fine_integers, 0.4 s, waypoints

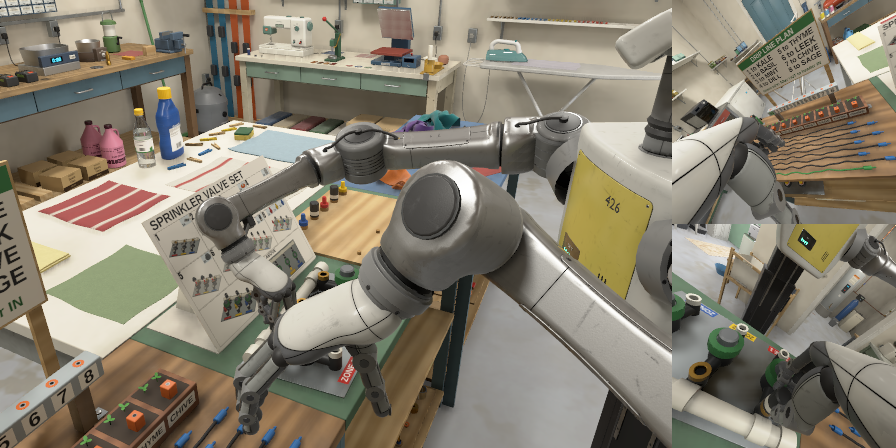R 643 -128 922, 0 -1 -100, -86 51 0, 17, tips 16 33 134, 27 66 136, 7 66 136, -11 47 60. L 560 335 1178, 0 0 -100, -100 0 0, 104, tips 9 10 133, 25 -112 135, 7 -113 135, -11 -113 131. Base. Camera 560 716 1567, -4 -89 -46, -100 4 1
64282,-12802,92249,15595,-27244,97,1715,1560,3268,13431,2705,6607,13596,727,6599,13563,-1083,4693,6009,56027,33463,117831,22198,-22200,-13,10370,877,990,13309,2489,-11246,13485,650,-11256,13531,-1134,-11316,13131,0,0,0

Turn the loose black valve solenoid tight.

64221,-12953,92263,9228,-30005,57,174,1872,6937,11821,2243,4625,12818,532,4823,12666,-1082,4701,6012,56019,33458,117841,22215,-22212,-21,10370,877,988,13310,2492,-11248,13484,653,-11253,13532,-1134,-11316,13131,-5,-1,-1
